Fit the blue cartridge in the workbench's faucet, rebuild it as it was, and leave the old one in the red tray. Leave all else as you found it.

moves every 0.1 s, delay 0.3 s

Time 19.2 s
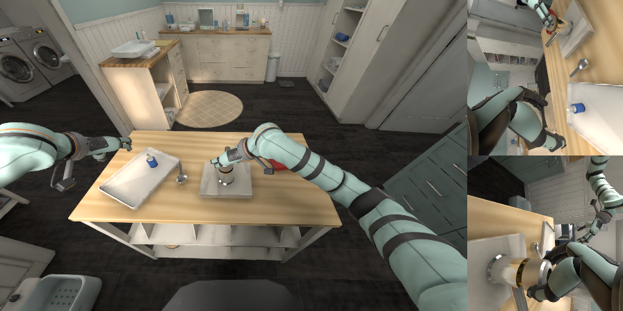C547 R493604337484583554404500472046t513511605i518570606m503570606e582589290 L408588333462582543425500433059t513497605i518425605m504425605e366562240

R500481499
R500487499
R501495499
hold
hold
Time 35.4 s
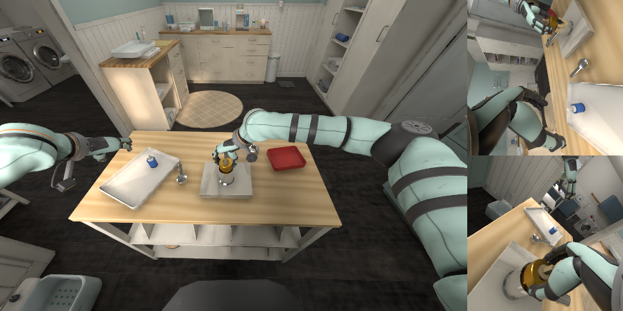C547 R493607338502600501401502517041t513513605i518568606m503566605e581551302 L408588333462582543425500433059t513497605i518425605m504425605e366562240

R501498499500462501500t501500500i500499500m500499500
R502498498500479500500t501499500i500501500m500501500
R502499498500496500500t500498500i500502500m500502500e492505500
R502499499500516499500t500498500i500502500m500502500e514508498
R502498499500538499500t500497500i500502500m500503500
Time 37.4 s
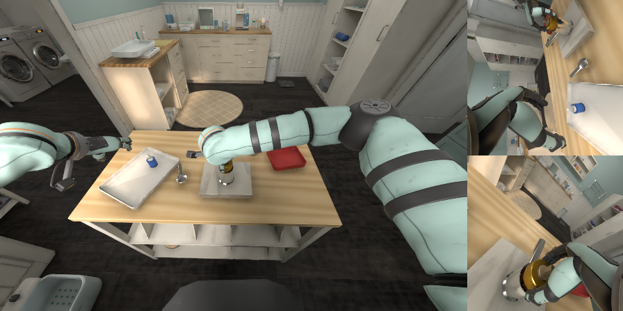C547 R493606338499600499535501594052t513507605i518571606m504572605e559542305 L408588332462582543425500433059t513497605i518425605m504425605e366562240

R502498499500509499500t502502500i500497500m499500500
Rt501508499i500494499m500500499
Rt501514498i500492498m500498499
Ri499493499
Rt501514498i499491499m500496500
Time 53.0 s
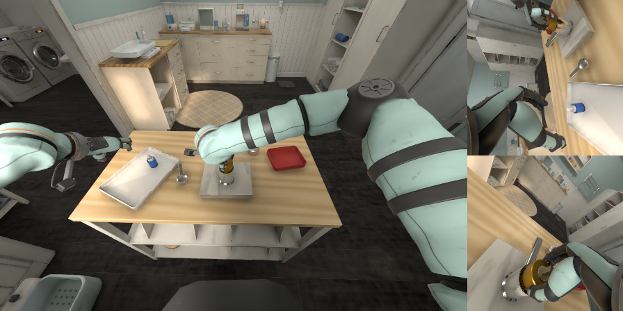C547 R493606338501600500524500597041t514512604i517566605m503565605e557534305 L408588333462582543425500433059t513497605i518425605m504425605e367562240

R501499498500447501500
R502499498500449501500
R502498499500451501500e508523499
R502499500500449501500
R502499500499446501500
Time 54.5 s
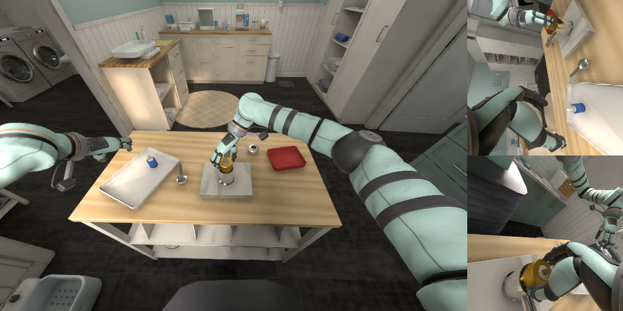C547 R493606338500600500416500445045t513511605i518570606m503568605e567559305 L408588333462582543425500433059t513497605i518425605m504425605e367562240

R500498497501552501500i500499500
R499497497500550502500m500499500
R500497498500551502500
R500498499501552501500
R500498499501553500500
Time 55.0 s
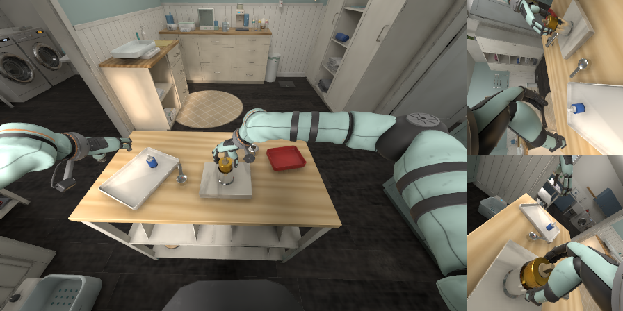C547 R493606338502600500410502543056t513506605i518574606m504574605e580545302 L408588333462582543425500433059t513497605i518425605m504425605e366562240

R500498499501554500500t500501500m500497500
R500498499501554499500t500507500i500494500m500495500e450482502
R500498498501552499500t500509500i500490500m500495500
R500497498501540499500t500503500m500495500
R500498498500520499500t500498500i500496500m500495500
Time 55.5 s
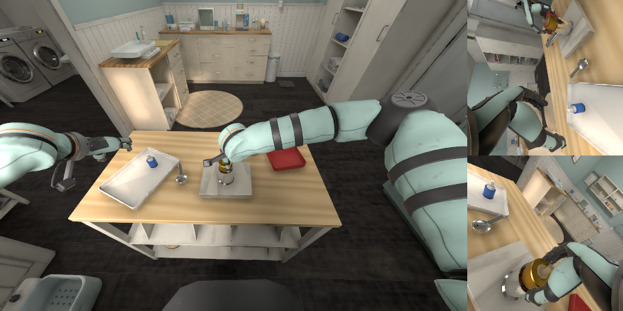C547 R493606338500600499488501599055t513506605i518573606m504573605e567537305 L408588333462582543425500433059t513497605i518425605m504425605e366562240

R501499499500488499500t501501500m500499500
R502498499500460500500t501507499i499495499m500499499
R502498498500448501500t501512498i499492498m500498499
R502498498500445501500t501512498i500491498
R501498498500445500500t500512498i500489498m500496499e544515495
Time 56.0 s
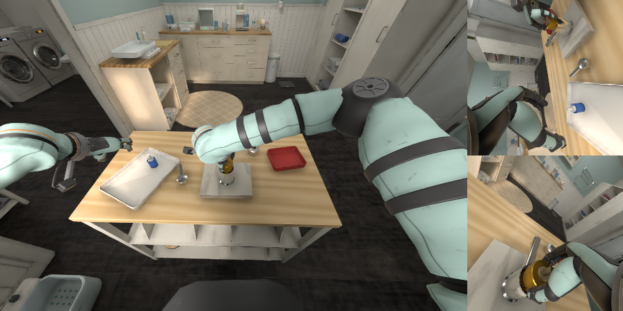C547 R493606339501600500533500594045t512509605i518566606m504567605e554533304 L409588333462582543425500433059t513497605i518425605m504425605e367562240

R501498498500445501500t499511499i500488499
R501498498500448501500t498510499
R502498499500451501500
R502498499500450501500e505531500
R502498500500447501500
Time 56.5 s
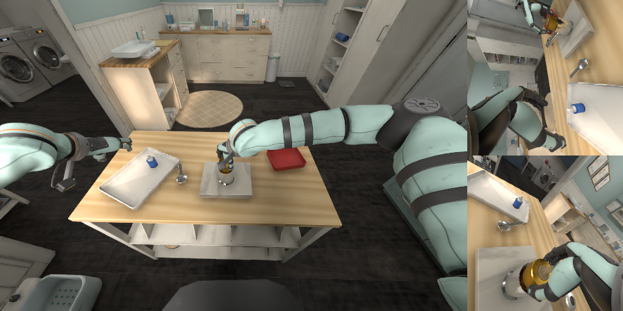C547 R493606338501600499438502578042t513513604i518567605m503566605e577541303 L408588332462582543425500433059t513497605i518425605m504425605e366562240

R502498499499445501500
R502498499499445502500t500509499i500489498m500496500
R501498499499453502500t500504500i500495500m500498500
R501498498500465501500t500499500i500499500m500499500
R502498498500482500500t500499500i500501500m500501500
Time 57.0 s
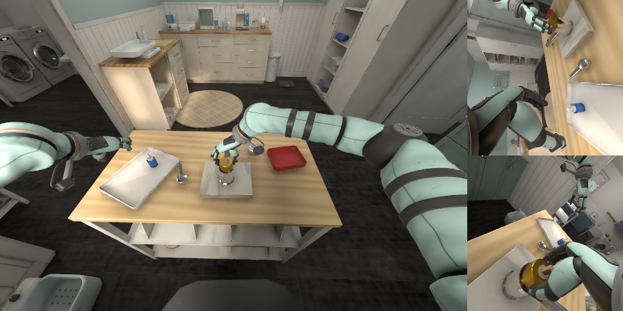C547 R493605338502600500400502491042t512513604i518568606m503567605e577555303 L408588332462582543425500433059t513497605i518425605m504425605e366562240

R502498499500499500500t500498500i500501500m500502500
R502498499500521499500t500498500i500502500m500502500
R502499499500542499500t500496500i500504500m500504500
R501499499501552500500t500495500i500505500m500505500e539485494
R501498498501554501500i500503500m500505500
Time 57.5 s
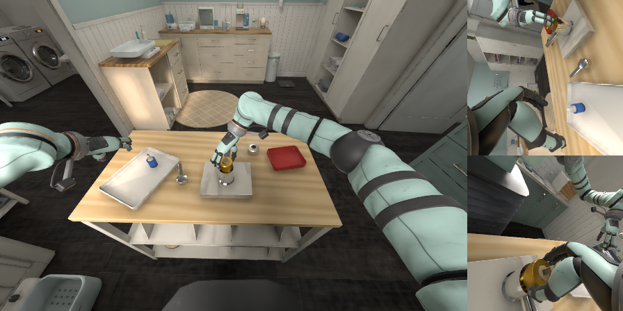C547 R493605338500600500418500443045t512511604i518569606m503568605e565559305 L408588332462582543425500433059t513497605i518425605m504425605e367562240

R500498498500553501500i500500499m500501500
R499498497500551501500
R500498497500550501500
R500497498501551501500
R500498499501552501500
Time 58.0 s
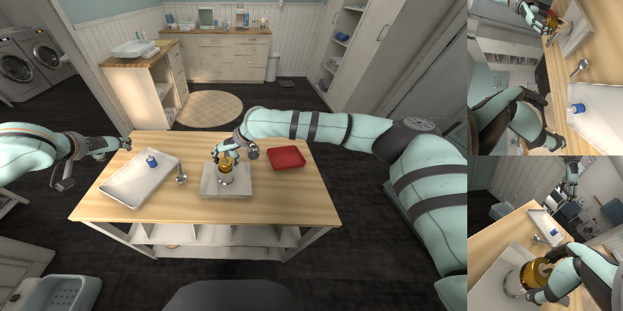C547 R493606338502600500403502523055t512506605i518574606m503574605e580547302 L408588332462582543425500433059t513497605i518425605m504425605e366562240

R500498499501554501500
R500498499501555500500t500505500i500494500m500495500
R500498499501555499500
R500498498501548499500i500494500m500495500
R500497498501533499500t501500500i500495500m500495500
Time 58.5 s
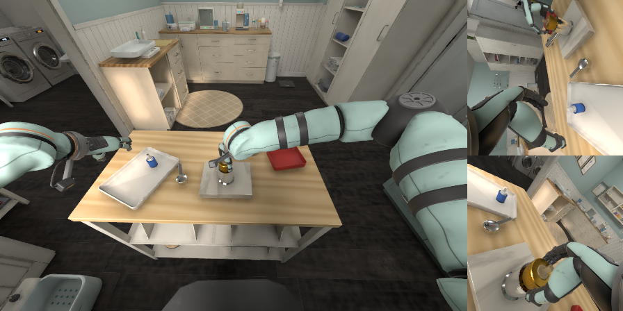C547 R493606338500600499475501597055t512506605i518573605m503573605e570538304 L408588332462582543425500433059t513497605i518425605m504425605e366562240

R501497499500519499500t501501500i500499500m500499500
R502498498500508499500t501506500i499497500m500499500
R501499498t501511499i499494499m500498499
Rt500513498i499492499
Rt500513498i500490499m500496499
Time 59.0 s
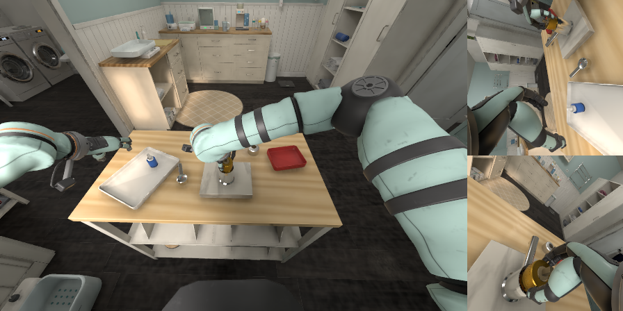C547 R493605338500600500547500588045t513509605i518567605m503566605e551532304 L408588332462582543425500433059t513497605i518425605m504425605e367562240

hold
hold
R502498499500477501500
R502499499500454501500
R502499499500446500500e550519502
R502498499500445500500
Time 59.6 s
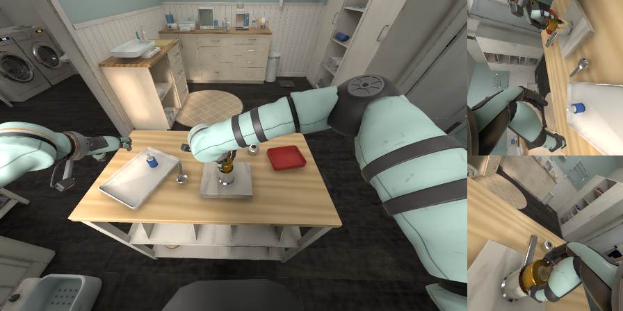C547 R493605338501600500548500588042t513512604i518566605m503566605e549532303 L408588332462582543425500433059t513497605i518425605m504425605e366562240

R501499498500445501500
R501499498500445501500
R502499498500448501500
R502499499500451501500
R502498500500450500500e503528500
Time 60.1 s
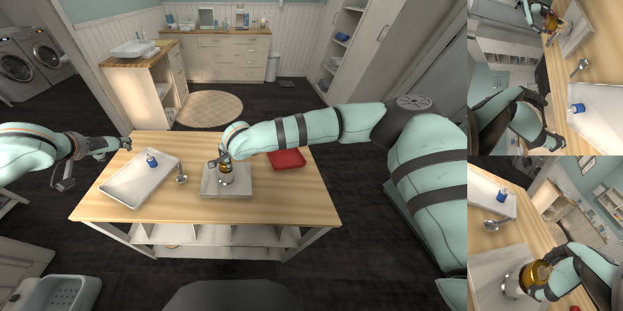C547 R493605338501600500455501589042t513512604i518567605m503566605e574541304 L408588332462582543425500433059t513497605i518425605m504425605e366562240

R502499500500447500500
R502499499499446501500
R501498499499445501500t499509499
R501498499499453501500t499504500i500495500m500498500
R501499498499465501500t500499500i501500500m500499500
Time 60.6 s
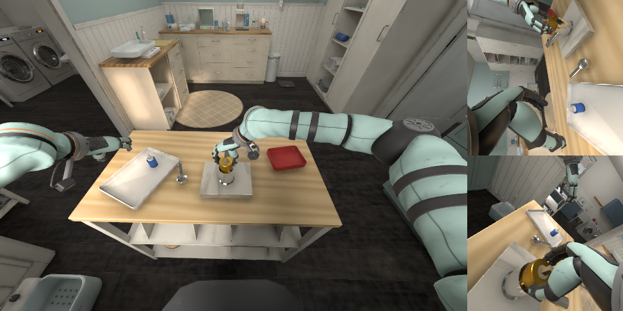C547 R493605338502600501401502512041t514513604i518568605m503566605e580552303 L408588332462582543425500433059t513497605i518425605m504425605e366562240

R502498498500482500500i500501500m500501500
R502498498500499500500t501498500i500502500m500502500
R502499499500520500500t500498500i500502500m500502500
R501499499500540499500t500496500i500504500m500504500
R501498499500550499500t500495500i499504500m501505500e537486494
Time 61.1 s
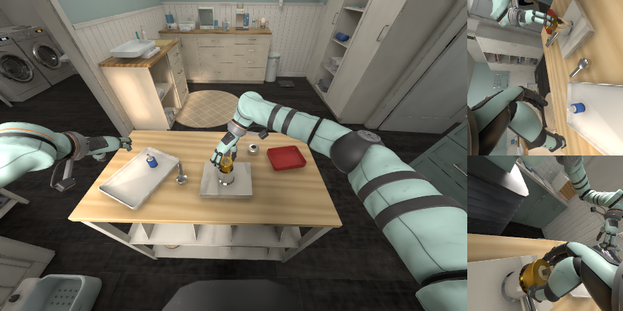C547 R493605338499600500418499443044t513511604i519568605m502567605e564559305 L408588332462582543425500433059t513497605i518425605m504425605e367562240

R501498499501552500500
R500498498501551501500t500497500i499500500m501502500
R500498497500549502500
R500498497500548502500
R500498498501549501500
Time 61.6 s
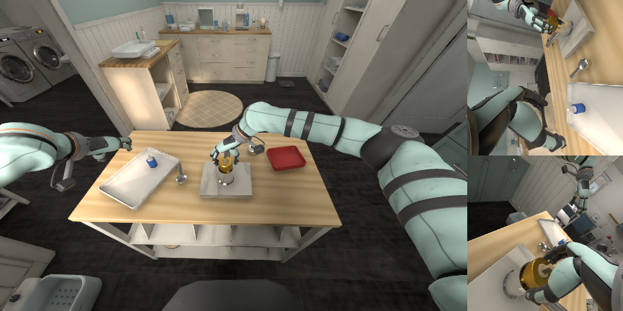C547 R493606339502600500400502509054t513507604i518574605m503573605e579553303 L408588332462582543425500433059t513497605i518425605m504425605e366562240

R500498499501550500500t499500500
R500498499500551500500
R500498499500552500500
R500498499501551499500e452484503
R501498498501551498500t500506500i500496500m500495500
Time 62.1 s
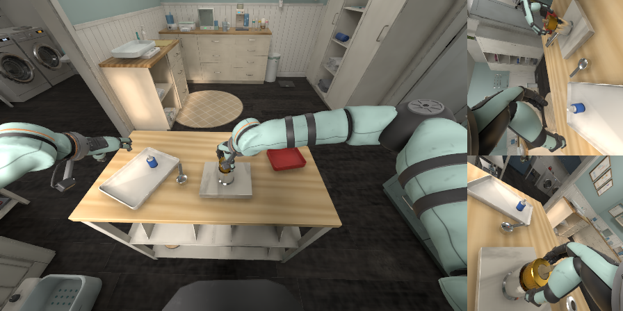C547 R493606338500600499449501586055t513505604i518573605m504573605e576541303 L408588333462582543425500433059t513497605i518425605m504425605e366562240

R501498498500552499500
R500497498500544499500i500496500m500495500
R500497498500530499500t501500500i500495500m500495500
R501498499500505499500t500499500i500495500m500495500
R502499499500473499500t500501500i500499500m499500500
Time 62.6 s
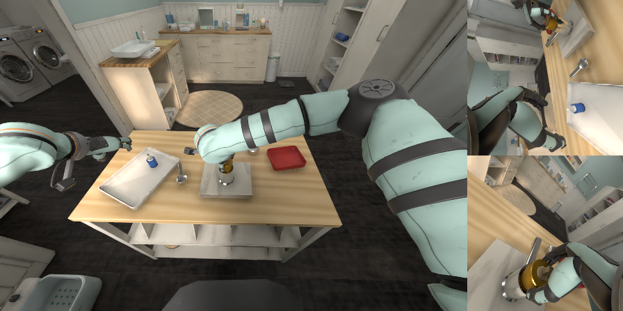C547 R493606338499600500544501590049t512509604i518570605m504570605e552532304 L408588333462582543425500433059t513497605i518425605m504425605e366562240

R502499498500453500500t500506500i500498500m500500499
R501498498500447500500t501512499i500495499m500498499
R501498499500446500500t501513499i500493499
R501499499500446501500t500511499i500492499m500497500e549518497
R501498499500446501500t499512499i500490499m500495500
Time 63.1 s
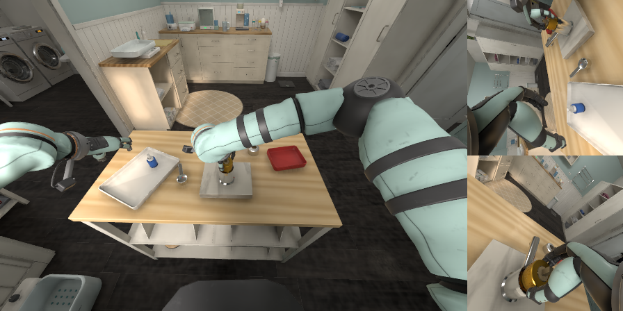C547 R493605338500600500532500595044t513510604i518567606m503567605e555533304 L409588332462582543425500433059t513497605i518425605m504425605e367562240

R501498498500446501500
R502499498499447501500
R502499499500449501500
R501498500500450501500
R501499500500449501500
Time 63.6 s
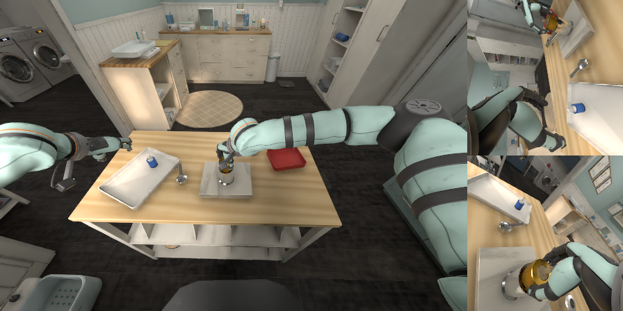C547 R493605338501600500435501576042t513513605i518568605m503566605e578542303 L408588333462582543425500433059t513497605i518425605m504425605e366562240

R502499499499447501500
R501498499499446501500
R501498499499450501500
R501498498499461501500
R501498498500473501500e468507501
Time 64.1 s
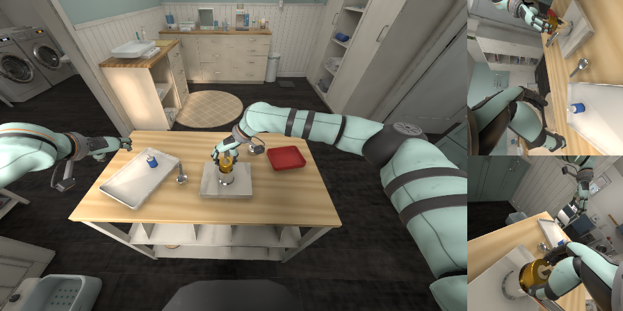C547 R493605338501600501401502489041t512513605i518568606m503566606e576554303 L408588333462582543425500433059t513497605i518425605m504425605e366562240

R502497499500487500500
R502496499
Rt503511498i499489498
hold
hold
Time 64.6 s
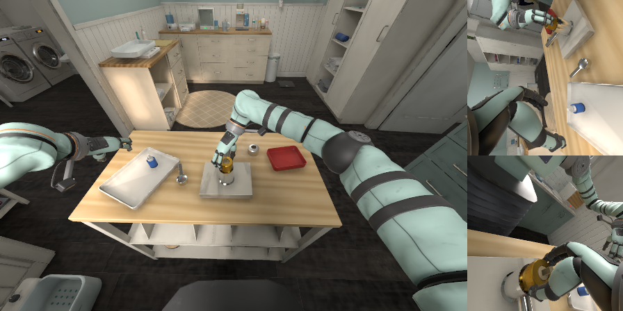C547 R493605338499600500427499431041t511513605i518568606m503566606e560559305 L408588332462582543425500433059t513497605i518425605m504425605e367562240

hold
R501490498e498500500
R501482498t501513498i500491499m501497499e498499500
R501476498
R502473499500501500500
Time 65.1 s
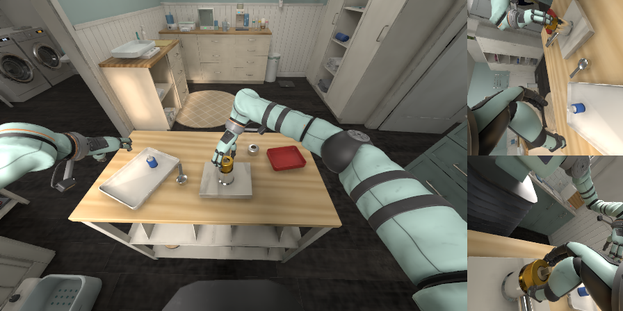C547 R493604338500600500427500432041t513511605i517566605m503565605e559559305 L408588333462582543425500433059t513497605i518425605m504425605e366562240

R511478499500505500500
R522486498500511500500
R535492497500517500500
R545495497500521500500
R552500498500525501500
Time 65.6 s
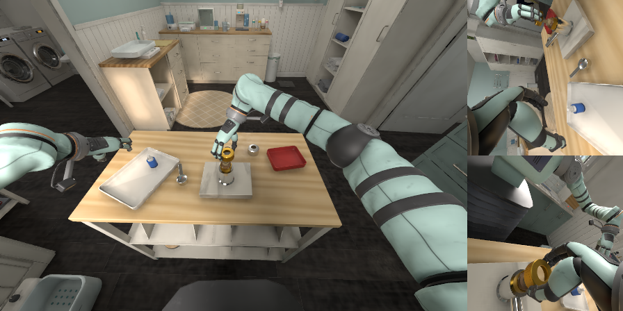C547 R495593338500600500425500434042t513511604i518566605m504565605e563555305 L408588333462582543425500433059t513497605i518425605m504425605e367562240

R555506498499527501500
R552515497499529500500
R545526497499531500500
R533538498499531500500e535511472
R522546499500530500500
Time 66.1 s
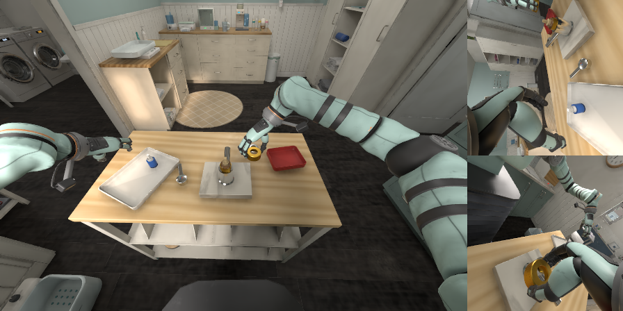C547 R519593338499600501404500471042t513512604i518566605m504565605e593556297 L408588333462582543425500433059t513497605i518425605m504425605e366562240

R513549499500527500500
R507548499500524500500
R504541499500518500500
R502534498500512500500
R501526499501506499500
